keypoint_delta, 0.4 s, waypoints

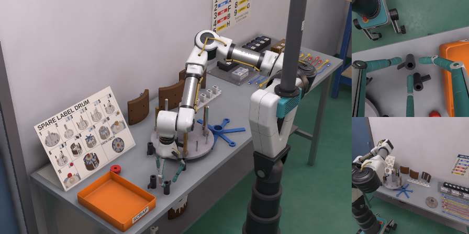R -27 1395 1604, -1 100 0, -99 -1 -14, 44, tips 0 -29 199, 24 14 199, -25 14 199. Base. Camera 1463, 0 56 83, 100 -1 0

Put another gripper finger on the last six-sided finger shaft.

R500522502487499498511499501t500506500i495496501m506497500 B500500500
